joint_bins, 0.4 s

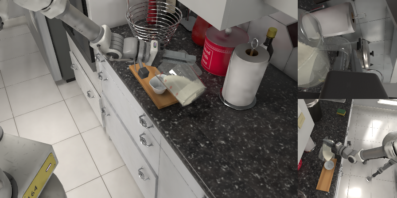R joints -102 55 -35 101 81 -41 -94, 356 560 1126, 92 32 -24, 31 -23 92, 10. Torso joints 430. Camera 415 -150 1649, -19 68 -71, 96 27 1

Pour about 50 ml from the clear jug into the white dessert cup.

128 128 128 128 128 128 127 1 128
